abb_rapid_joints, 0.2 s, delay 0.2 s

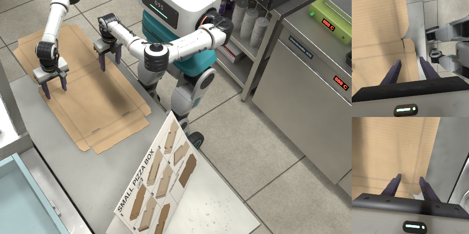R joints 89 15 -96 54 -87 85 -43, 596 -124 905, -1 0 -100, 99 -13 -1, 65. L joints 98 -4 -103 97 96 -76 2, 331 -90 906, 1 0 -100, -99 13 -1, 65. Torso joints 374. Base. Camera 1094 879 2417, -44 -32 -84, -71 70 10
T_ROB_R: MoveAbsJ [88.9,14.5,-95.6,54.1,-86.9,85.0,-43.3], vmax, fine, tool0;
T_ROB_R: g_MoveTo 64.7;
T_ROB_L: MoveAbsJ [97.8,-3.8,-103.0,97.1,95.7,-75.6,2.0], vmax, fine, tool0;
T_ROB_L: g_MoveTo 65.2;
Set_torso [374.1];
Set_base [0.0,0.0,0.0];

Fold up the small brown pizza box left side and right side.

T_ROB_R: MoveAbsJ [88.9,14.4,-95.6,53.4,-87.2,84.5,-43.8], vmax, fine, tool0;
T_ROB_L: MoveAbsJ [97.5,-3.7,-102.9,96.5,96.6,-75.7,1.2], vmax, fine, tool0;
T_ROB_L: g_MoveTo 64.7;
